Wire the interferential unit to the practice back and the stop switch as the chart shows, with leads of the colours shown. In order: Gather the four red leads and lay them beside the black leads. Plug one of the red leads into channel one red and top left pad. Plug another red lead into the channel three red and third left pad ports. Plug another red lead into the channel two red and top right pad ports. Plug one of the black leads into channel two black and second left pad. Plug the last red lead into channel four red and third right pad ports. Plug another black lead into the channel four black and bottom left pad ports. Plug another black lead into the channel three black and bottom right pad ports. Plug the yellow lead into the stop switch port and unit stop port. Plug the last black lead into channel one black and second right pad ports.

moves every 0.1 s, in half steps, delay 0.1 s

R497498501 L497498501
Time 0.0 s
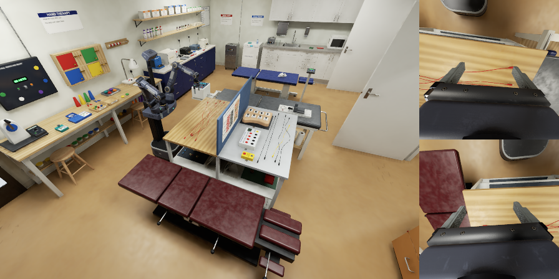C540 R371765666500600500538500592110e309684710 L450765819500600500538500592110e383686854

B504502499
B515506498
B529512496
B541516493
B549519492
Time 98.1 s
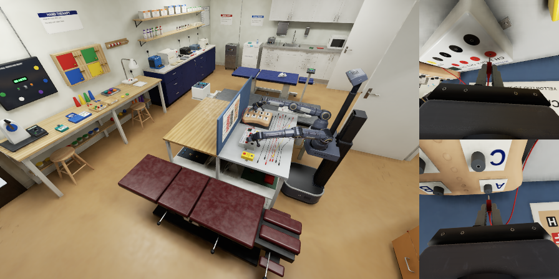C540 R618786722434571524466500406011e732749684 L594796594471572563409500457010e688737549

R504512499 L501510504
R504512499 L503512503
R506512500 L504508501
R508508501500500500500 L504508501
R506508500 L504508501
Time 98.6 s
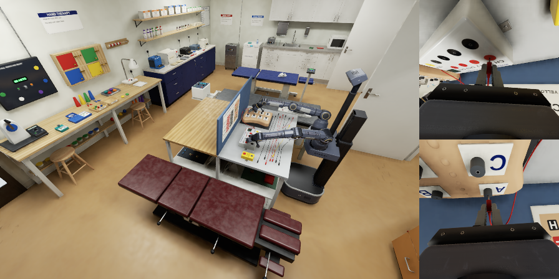C540 R617789722434571524466500406011e731749684 L594798595471572563410500457010e687739549

R506508500
hold
hold
R507514498 L506514502
R507522498 L506524500
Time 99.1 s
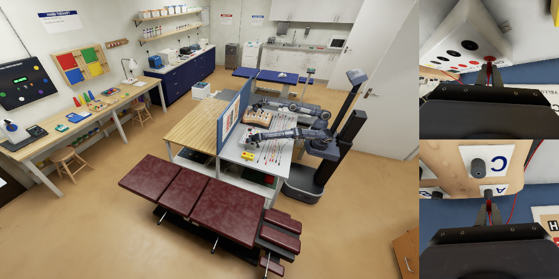C540 R617790722434571524466500406011e731751684 L594799595470572563410500457010e687739549

R507530498 L508530501
R509534499 L508532501
R509534499 L508532501
R509526499
R506512500 L508514502
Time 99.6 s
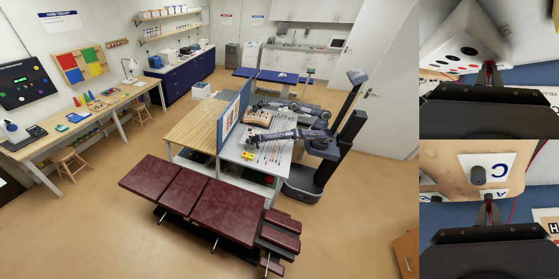C540 R617792722432569525466500406011e732748685 L594802594469570564410499457010e687741548

R504504499 L506504502
R504498499 L504500501
R506494500 L504496501
hold
hold
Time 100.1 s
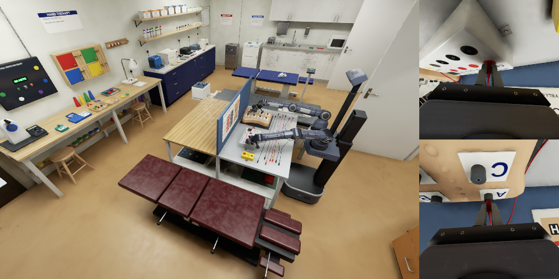C540 R617792722435572524466500406011e731752684 L594801594471572563409500458010e687741549

R506494500500500500515 L504496501499500502515
hold
hold
hold
R507498498
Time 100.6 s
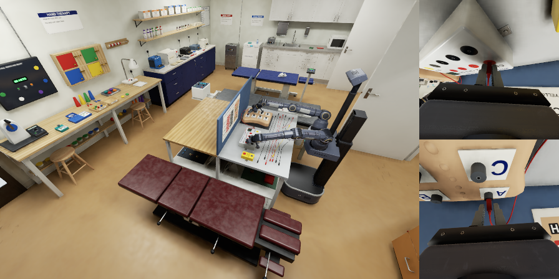C540 R617792722434572524466500406026e731753684 L594801594470572563409500457010e687740548

hold
L504496501
hold
R509498499e500490506 L504496499
R516488497e514440521 L509486490
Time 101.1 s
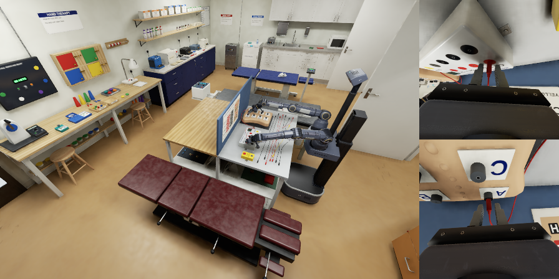C540 R617792722435572524466500406026e731754683 L594801595470572563409500458025e687740548

R525476493e526408523 L515476480
R543464491501498498492 L520462471498502499492
R564460489502494492500 L529454461492504499500
R583458491504490487500 L537448457483508501500
R596468495507486477500 L542450461475512500500
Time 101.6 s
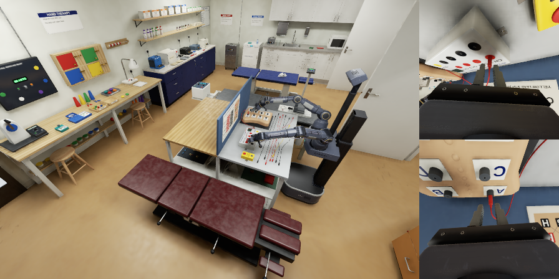C540 R628783720436573524468503405026e739729688 L598793587471575560409498459017e691732544

R602478501509482471500 L542456467468514500500
R603484506510480470500 L541462469466516500500
R603484506510480468500 L543464470466516500500
R606486504508480467500 L546470466466516502500
R604490504508480469500 L549478465468514500500
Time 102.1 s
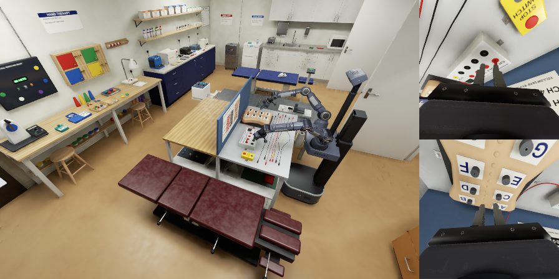C540 R655777720453586521488518402018e756708692 L609782577478589539404487475017e699716545

R608496505510480468500 L546486466471514499500
R607504507510480468500 L541492469475512500500
R607510507510478468500 L538498472477510501500
R607514507510480468500 L536504474479510502500
R605516506510480468500 L535506475479510502500
